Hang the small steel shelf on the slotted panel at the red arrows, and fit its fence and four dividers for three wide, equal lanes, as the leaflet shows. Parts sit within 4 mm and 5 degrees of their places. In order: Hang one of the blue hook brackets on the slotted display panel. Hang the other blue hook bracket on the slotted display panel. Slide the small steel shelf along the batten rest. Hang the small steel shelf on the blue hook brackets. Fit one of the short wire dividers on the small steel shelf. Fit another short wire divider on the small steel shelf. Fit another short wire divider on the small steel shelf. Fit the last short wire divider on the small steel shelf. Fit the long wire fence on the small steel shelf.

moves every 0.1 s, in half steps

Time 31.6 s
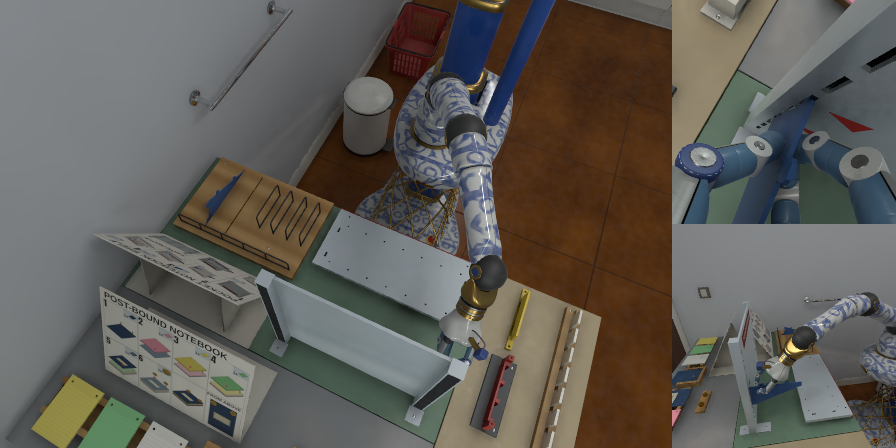C561 R560767305473577442409499542000t500492646i504505645m495505646e574709422

R500510500
hold
hold
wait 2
R499502497
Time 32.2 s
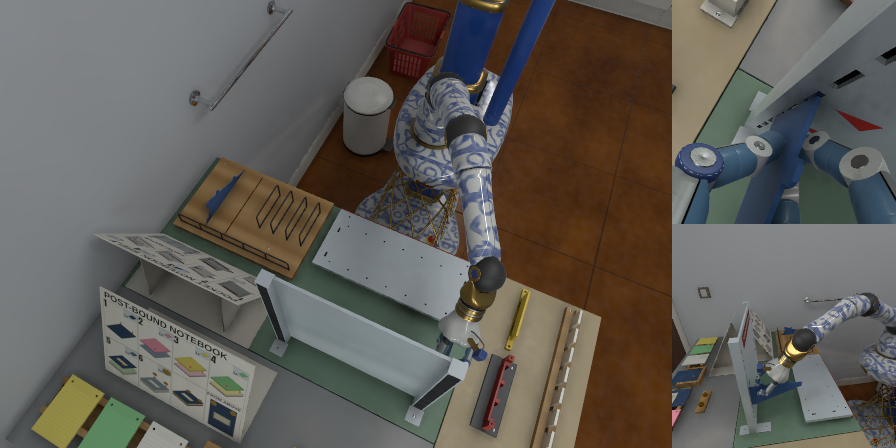C561 R560768305473577442409500542000t500492646i504505645m495505646e574709422

R499506497
R499510497
R500510500
R500508500
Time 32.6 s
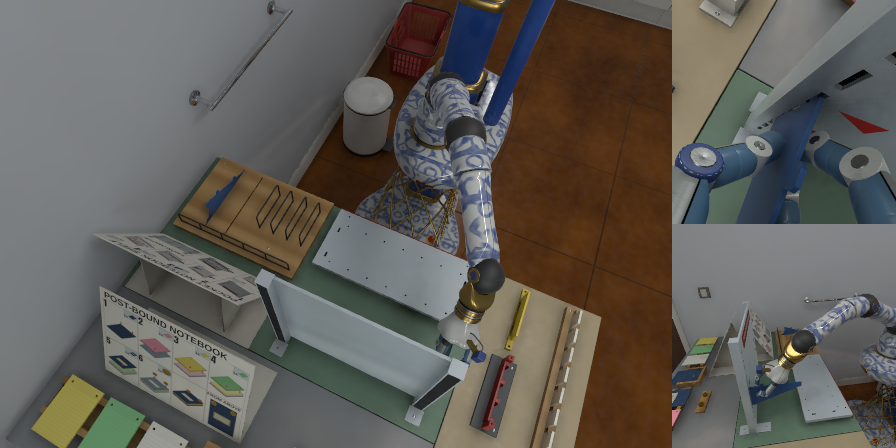C561 R560769304473576442409500542000t500492646i504505645m495505645e574710421

hold
hold
R499508497
R498512495
